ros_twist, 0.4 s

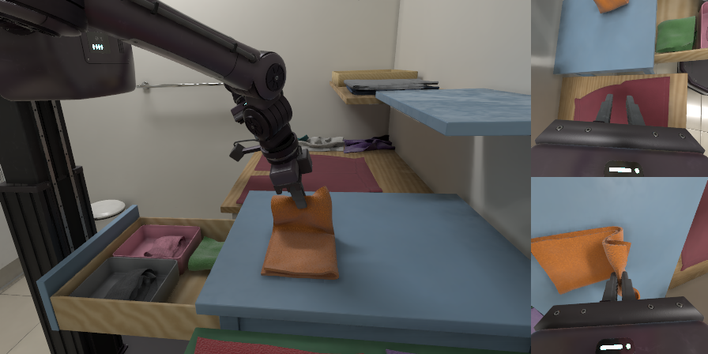R 553 -72 240, 26 34 -90, 0 94 35, 7. L 412 325 298, 45 -42 -79, -87 0 -50, 24. Base. Camera 574 -691 510, -14 93 -33, 99 14 -4

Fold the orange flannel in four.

right_twist: {linear: {x: 0.000, y: -0.078, z: -0.004}, angular: {x: 0.44, y: 0.00, z: 0.00}}
right_gripper: {position: 0.005}
left_twist: {linear: {x: 0.000, y: 0.000, z: 0.000}, angular: {x: 0.00, y: 0.00, z: 0.00}}
left_gripper: {position: 0.024}
cmd_vel: {linear: {x: 0.000, y: 0.000}, angular: {z: 0.000}}
